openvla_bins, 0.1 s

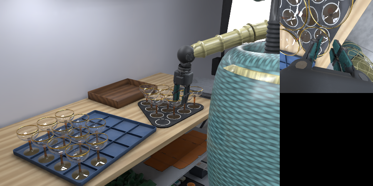R 203 30 1434, -6 91 41, 82 28 -50, 34. Camera 631, -3 -94 -34

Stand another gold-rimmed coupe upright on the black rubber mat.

128 128 128 128 128 128 81
